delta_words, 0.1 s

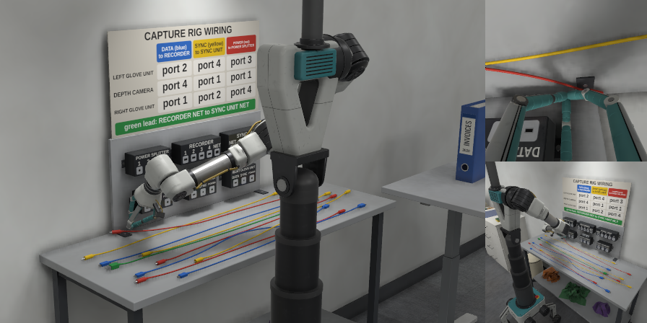R -347 815 2252, -39 77 51, -92 -32 -22, 0, tips 0 -3 200, 6 4 200, -6 4 200. Base. Camera 843, 0 26 97, 100 -1 0

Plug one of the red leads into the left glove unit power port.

R left 2 down 10 away 2 tipaway 0t500505498i494496498m506496498 B500500500
